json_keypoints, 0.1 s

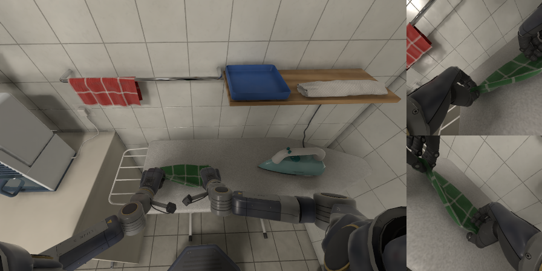R 408 -34 900, 16 2 -99, 98 15 16, 26, tips 15 27 124, 21 67 126, 4 67 125, -12 67 122, -28 67 109. L 422 150 934, 40 -5 -92, -91 13 -40, 0, tips 18 -44 123, 19 -56 126, 5 -49 124, -12 -44 120, -27 -53 109. Base. Camera 109 -5 1584, 64 -4 -77, -7 -100 0
{"right": {"points": [389.4, -36.7, 1018.6, 386.0, -37.7, 896.5, 430.6, -31.0, 903.8], "thumb": [15.1, 26.6, 124.2], "index": [20.9, 67.4, 125.6], "middle": [4.1, 67.1, 125.2], "ring": [-12.4, 66.7, 121.9], "little": [-27.6, 67.3, 109.2]}, "left": {"points": [374.2, 155.6, 1043.5, 413.2, 150.9, 929.7, 431.3, 148.3, 937.8], "thumb": [17.6, -43.9, 122.5], "index": [18.7, -56.4, 126.1], "middle": [4.8, -49.4, 123.9], "ring": [-12.1, -43.9, 120.3], "little": [-27.4, -53.2, 108.7]}, "base": [0.0, 0.0, 0.000]}

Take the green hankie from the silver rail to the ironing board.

{"right": {"points": [390.0, -36.4, 1018.8, 381.5, -38.0, 897.0, 425.5, -31.5, 902.1], "thumb": [14.8, 26.2, 124.0], "index": [21.0, 66.3, 125.6], "middle": [4.2, 66.8, 125.2], "ring": [-12.4, 67.1, 121.9], "little": [-27.8, 69.3, 108.8]}, "left": {"points": [374.5, 155.8, 1043.6, 413.5, 151.0, 929.8, 431.6, 148.5, 937.9], "thumb": [18.4, -65.0, 111.9], "index": [19.5, -38.3, 118.6], "middle": [4.7, -44.4, 121.4], "ring": [-12.1, -44.4, 120.3], "little": [-27.3, -53.3, 108.7]}, "base": [0.2, 0.0, 0.000]}
